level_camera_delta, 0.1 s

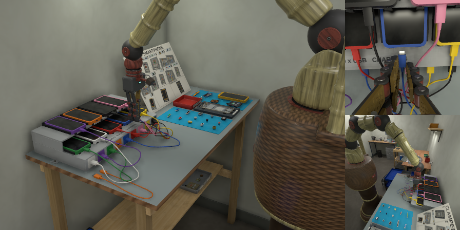R -149 572 1284, 1 100 1, 50 -1 87, 11. Base. Camera 662, 0 40 91, 100 -1 0

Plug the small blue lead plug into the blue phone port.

R500512499500500500489 B500500500
